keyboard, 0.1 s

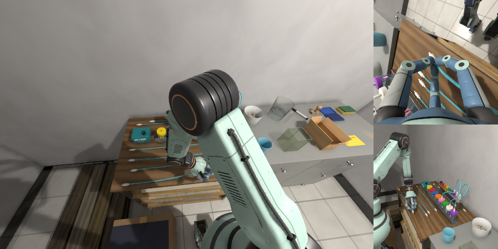R 118 688 247, 65 76 -2, -76 65 -2, 5, tips 0 -12 147, 9 2 144, -9 2 144. Base. Head -6 50. Camera 1552, 0 77 64, 100 0 0

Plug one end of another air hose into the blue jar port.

> d2 r19 s1 e3 j6 x5
